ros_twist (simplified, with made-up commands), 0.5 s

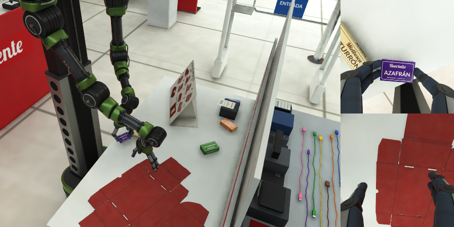R 548 -145 109, 0 0 -100, 100 0 0, 126, tips 0 -75 146, 12 74 147, -12 74 147. L 309 -31 57, 8 2 -100, -37 -93 -5, 64, tips 0 41 145, 12 -40 146, -12 -40 146. Base. Camera 1134 -913 1261, -39 66 -65, 84 55 6

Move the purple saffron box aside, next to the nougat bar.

right_twist: {linear: {x: 0.000, y: 0.001, z: 0.000}, angular: {x: 0.00, y: 0.00, z: 0.00}}
right_gripper: {position: 0.126}
right_thumb: {thumb_x: 0.000, thumb_y: 0.000, thumb_z: 0.000}
right_index: {index_x: 0.000, index_y: 0.000, index_z: 0.000}
right_middle: {middle_x: 0.000, middle_y: 0.000, middle_z: 0.000}
left_twist: {linear: {x: -0.055, y: 0.241, z: 0.020}, angular: {x: -0.08, y: -0.01, z: 0.84}}
left_gripper: {position: 0.049}
left_thumb: {thumb_x: 0.000, thumb_y: 0.000, thumb_z: 0.000}
left_index: {index_x: 0.000, index_y: -0.003, index_z: 0.001}
left_middle: {middle_x: 0.000, middle_y: 0.000, middle_z: 0.000}
cmd_vel: {linear: {x: 0.000, y: 0.000}, angular: {z: 0.000}}
